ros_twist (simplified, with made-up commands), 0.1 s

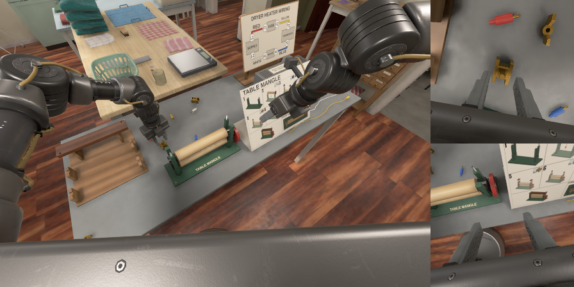R 484 -203 308, 37 21 -91, 50 -87 0, 64. L 582 233 50, 0 0 -100, 66 -75 0, 37. Base. Camera 121 -3 693, 56 -3 -83, -5 -100 0

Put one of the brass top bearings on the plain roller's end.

right_twist: {linear: {x: 0.000, y: 0.000, z: 0.000}, angular: {x: 0.00, y: 0.00, z: 0.00}}
right_gripper: {position: 0.064}
left_twist: {linear: {x: -0.008, y: 0.002, z: -0.029}, angular: {x: 0.00, y: 0.00, z: 0.00}}
left_gripper: {position: 0.037}
cmd_vel: {linear: {x: 0.000, y: 0.000}, angular: {z: 0.00}}
